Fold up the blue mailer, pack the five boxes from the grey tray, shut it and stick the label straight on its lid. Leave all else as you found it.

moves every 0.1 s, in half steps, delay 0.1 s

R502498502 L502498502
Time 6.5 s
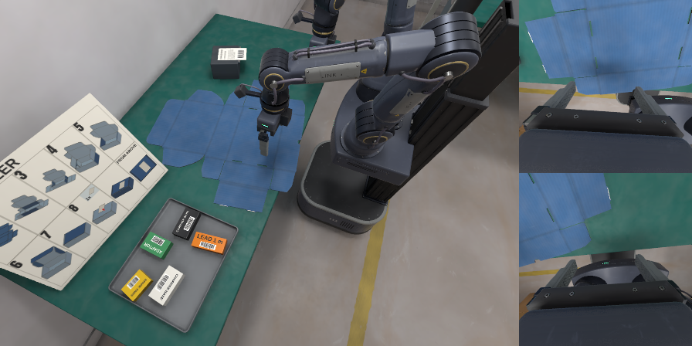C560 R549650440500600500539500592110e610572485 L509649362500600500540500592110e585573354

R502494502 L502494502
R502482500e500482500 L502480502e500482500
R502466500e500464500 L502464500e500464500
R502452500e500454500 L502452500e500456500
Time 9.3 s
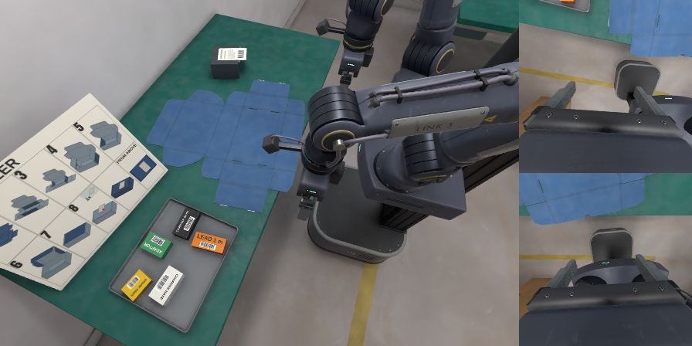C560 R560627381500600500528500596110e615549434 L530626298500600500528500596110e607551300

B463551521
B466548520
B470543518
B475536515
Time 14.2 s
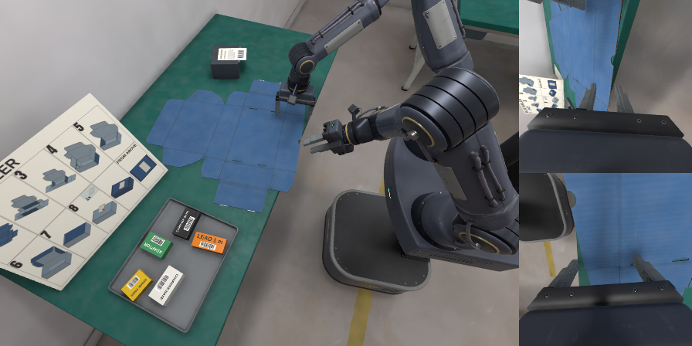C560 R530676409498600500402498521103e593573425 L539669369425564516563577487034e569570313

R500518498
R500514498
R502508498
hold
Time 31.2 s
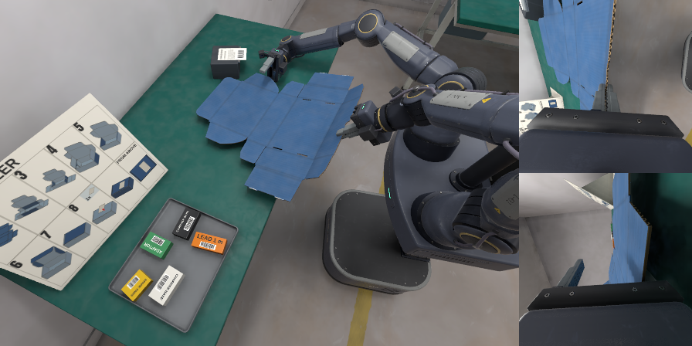C560 R502661436452501412501600500068e595625459 L559648365446579529569562463003e591553286

R502496498498500500460 L500500498
R502498498500500500460
R502496498500500500468
hold
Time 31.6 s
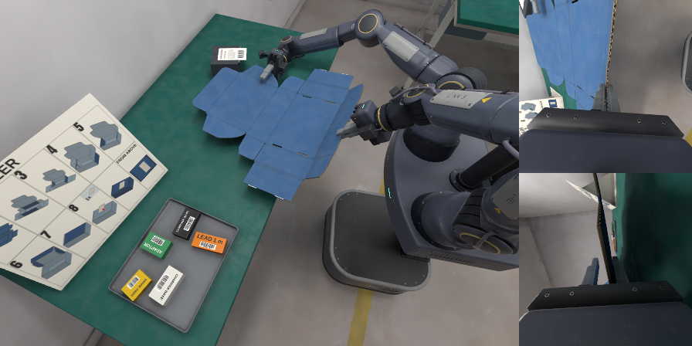C560 R502660436452500412501600500010e595626459 L559648365445579529569562463003e591553286

hold
hold
R503478496508498515500
R505460495516498528500 L502504498
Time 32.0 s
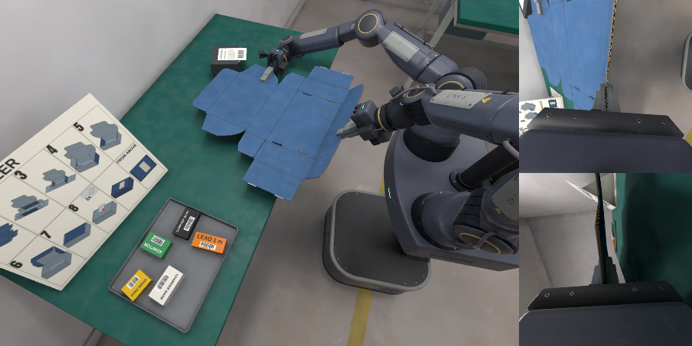C560 R502660436452500412501600500003e595626459 L559648365446579529569562463003e591553286

R509466493519498534500 L500518498
R507484493519498534500 L498534498
R498494488519496536500 L492540503498496500500
R490496485519492536500 L488540504498494500500
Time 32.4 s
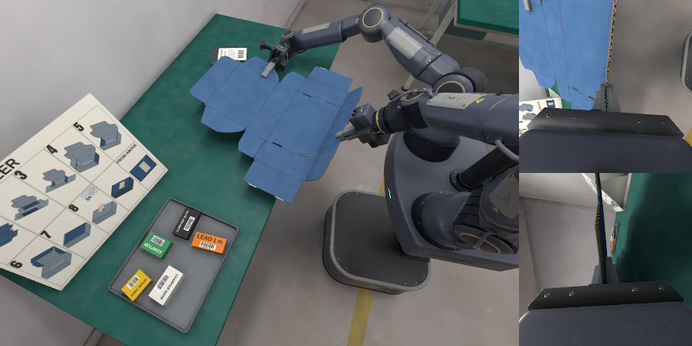C560 R502655435452500412478597512003e597622460 L559652365446579529570561463002e589554289

R487496481519492534500 L485538506498492500500
R491494479517492536500 L483534506498492500500e463522537
R495490478517490536500 L483526506500492502500
R497490476519490536500 L483522506500492502500
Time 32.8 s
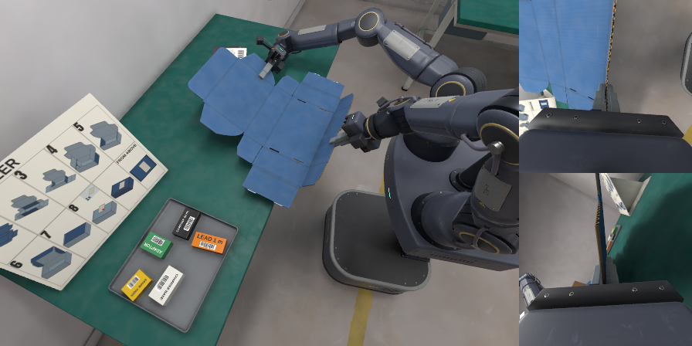C560 R499654432456499410451584523003e592625458 L555661366445580525572560466002e580559298

R501490474519490536500 L483520508500492502500
R505492475517490534500 L481518509500492502500
R507492475517490536500 L481516509501492504500
R509488475517490536500 L481512509501492504500
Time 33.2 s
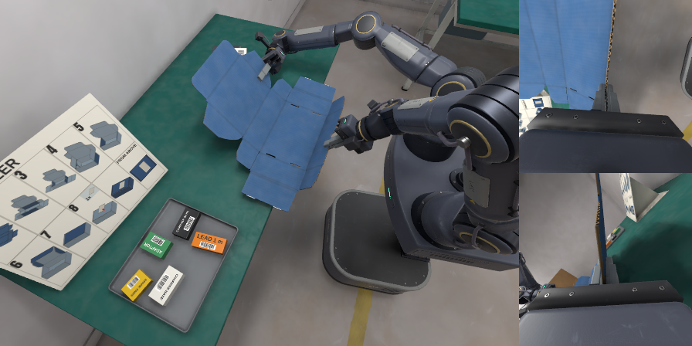C560 R499652428461499408429565529003e591626456 L552667368444580522574560469002e576562303

R511486476517490534500 L481506509500492502500
R515486476515492536500 L483500506500492502500
R527486476515494536500 L488498504
R538486479515496534500
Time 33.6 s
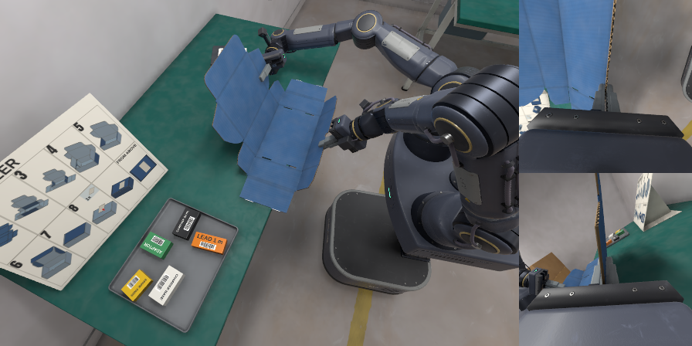C560 R501649424466499406414540531003e592623457 L549668369443580519575561473002e575564306

R544488480515498534500
R544492480515498536500
R544496482515498534500
R546498482515500536500
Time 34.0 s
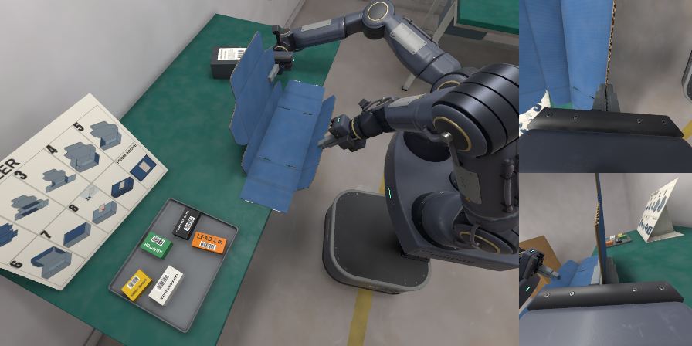C560 R509646421467499406406512533003e601617463 L549668370442579519575561474002e575564306

R546502482515500534500
R544504482515500534500
R544508482517498534500
R544512482517500534500
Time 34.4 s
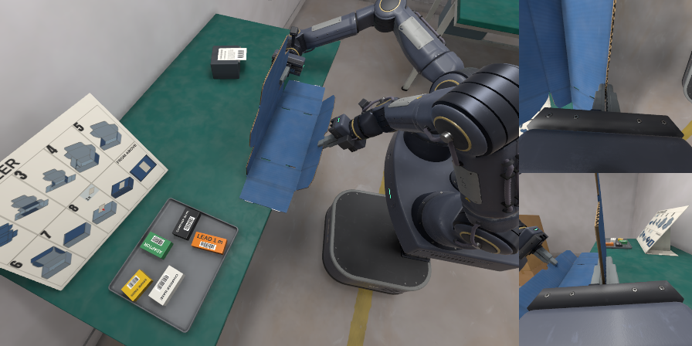C560 R518646418467499406407483533003e610615467 L549668370442579519575561474002e575564306

R542516482517500534500
R540520483517500534500
R538524483517500536500
R532524486514502530500 L496500499500500498500
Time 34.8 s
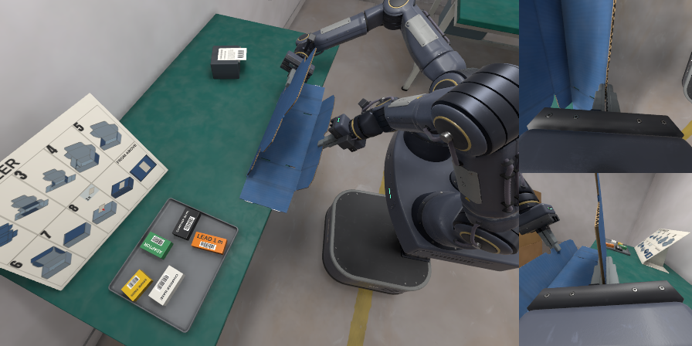C560 R527649415467499405415456530003e618616470 L549668370442579519575561474002e575564306

R509510495505502507500 L490498501496500486500
R482494504498502482500 L486494504491500475500
R467488508492500469500 L482492504490500467500
R467488508492500467500 L483492506489500465500
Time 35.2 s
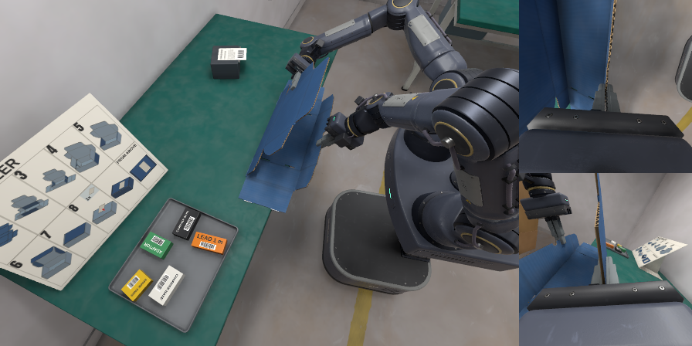C560 R527649415467499406416454529003e617616470 L547667370452586515581551471002e573564302

R467490508492500467500 L483492506489500465500
R465490511490502467500 L483494506490500467500
R465492511490502467500 L483496506490500467500
R465494511490502467500 L483496508489498465500
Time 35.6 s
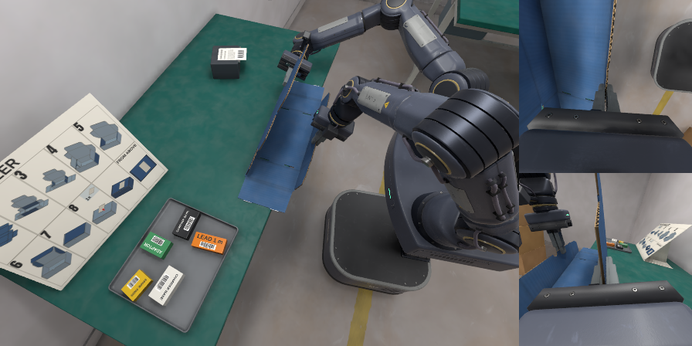C560 R521647417467499406408476532003e610615467 L543665371475597507591526468002e566571300

R465498511492500467500 L483498508489498465500
R467498508492500469500 L485498506490500469500
R478500505495500478500 L490500503495500480500
hold
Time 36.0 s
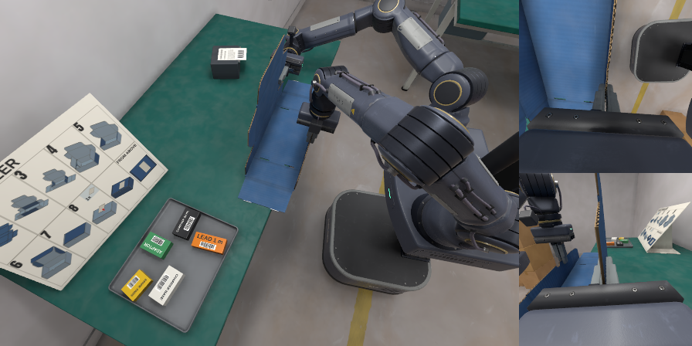C560 R514646419468499405406496532003e605616464 L540665372497600499594503467002e560577302

hold
hold
L502498498500500498500
hold
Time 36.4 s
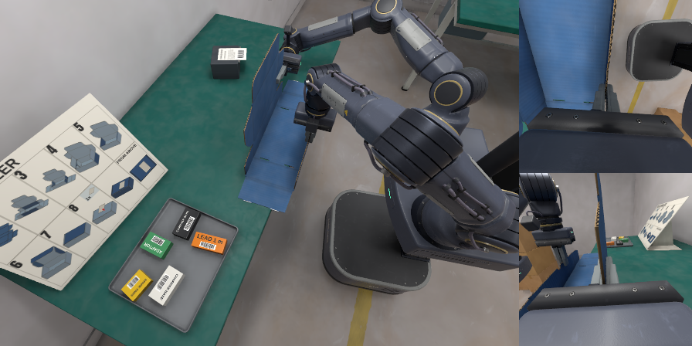C560 R513646420467499405405500533003e604616464 L540665372500600498594500467002e559578303

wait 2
L502498498500500500540
L502498498500500500540
L502500498500500500540
L502500498500500500540
